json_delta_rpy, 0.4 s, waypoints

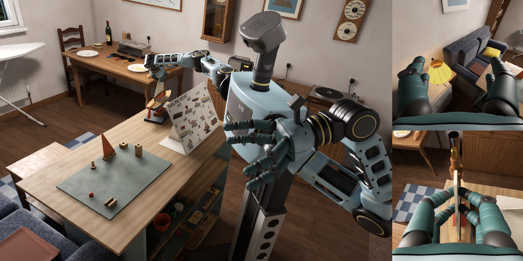R 254 -829 265, -38 -62 -69, -83 55 -5, 0, tips 19 -8 130, 19 7 130, -19 7 130, -19 -7 130. L 306 408 617, 94 -10 -33, -9 -100 2, 112, tips 19 66 131, 19 -66 131, -19 -66 131, -19 66 131. Base. Camera 521 777 924, -26 -80 -54, -96 26 8

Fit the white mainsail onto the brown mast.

{"right": {"position": {"x": -0.4, "y": -0.3, "z": -1.6}, "rotation": {"roll": 0.0, "pitch": 0.1, "yaw": 0.0}, "grip": 0.03, "thumb": {"thumb_x": 0.0, "thumb_y": -3.4, "thumb_z": 0.1}, "index": {"index_x": 0.0, "index_y": 3.3, "index_z": 0.1}, "middle": {"middle_x": 0.0, "middle_y": 3.3, "middle_z": 0.2}, "ring": {"ring_x": 0.0, "ring_y": -3.4, "ring_z": 0.1}}, "left": {"position": {"x": 0.0, "y": -0.8, "z": 0.3}}, "base": {"forward": 0.1, "left": 0.1, "turn_left": 0.0}}
